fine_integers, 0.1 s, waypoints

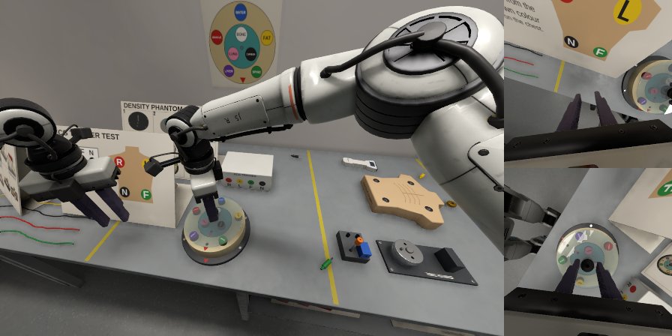R 434 114 109, 0 0 -100, 94 34 0, 41. L 390 348 138, 0 0 -100, 32 -95 0, 33. Base. Head 0 41. Camera 154 0 512, 75 0 -66, 0 -100 0
43441,11442,10859,-18076,-25687,11,4110,39024,34800,13777,-30981,-5145,56,3333,0,0,0,1,7196

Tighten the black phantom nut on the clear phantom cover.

43428,11425,10751,-11900,-29075,7,4110,39039,34791,13777,-30979,-5143,59,3333,-4,2,2,-21,7214
